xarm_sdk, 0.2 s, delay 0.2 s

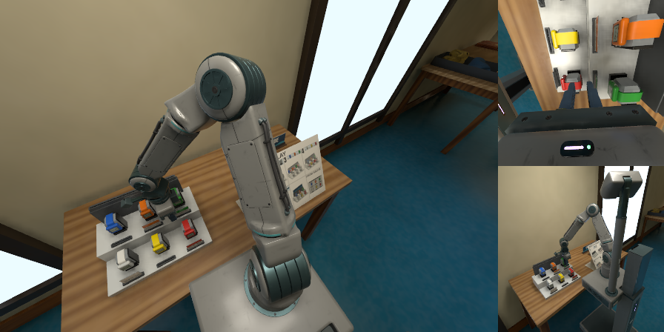R 405 209 173, 0 0 -100, 100 4 0, 22. Base. Camera -7 113 788, 59 -32 -74, -47 -88 0
arm.set_servo_cartesian([404.9, 208.9, 172.5, 179.9, 0.0, 92.4])
arm.set_gripper_position(170)
base.move(0.0, 0.0, 0.0)

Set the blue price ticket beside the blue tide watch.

arm.set_servo_cartesian([446.5, 93.1, 186.0, 180.1, 0.1, 93.2])
